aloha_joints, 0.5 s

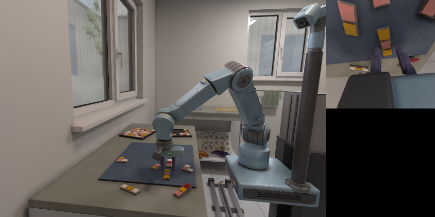R joints -58 41 -36 97 14 60 80, 503 298 42, 0 0 -100, -100 -6 0, 31. Torso joints 464. Base. Camera 413 978 386, 14 -98 -15, -99 -14 1
[-1.004, 0.721, -0.627, 1.694, 0.238, 1.046, 1.391, 0.44, 0.464, 0.000, 0.000, 0.000]

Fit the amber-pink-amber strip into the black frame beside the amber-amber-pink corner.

[-0.993, 0.744, -0.614, 1.697, 0.264, 1.016, 1.387, 0.45, 0.464, 0.000, 0.000, 0.000]
